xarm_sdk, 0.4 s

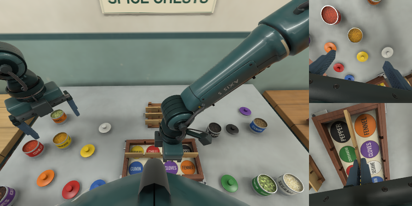R 307 -42 59, 0 3 -100, -100 -2 0, 4. L 367 301 149, 0 0 -100, 70 -71 0, 110. Base. Head 0 46. Camera 109 0 501, 70 0 -72, 0 -100 0
right.set_servo_cartesian([306.8, -42.1, 59.1, 180.0, 1.9, -89.1])
right.set_gripper_position(30)
left.set_servo_cartesian([367.0, 301.1, 149.2, 179.9, 0.1, 44.7])
left.set_gripper_position(850)
base.move(0.0, 0.0, 0.0)
head.move(-0.1, 45.9)

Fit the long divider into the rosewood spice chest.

right.set_servo_cartesian([310.2, -43.9, 52.8, 180.0, 2.5, -89.0])
right.set_gripper_position(0)
left.set_servo_cartesian([367.3, 301.0, 149.1, 179.9, 0.1, 44.7])
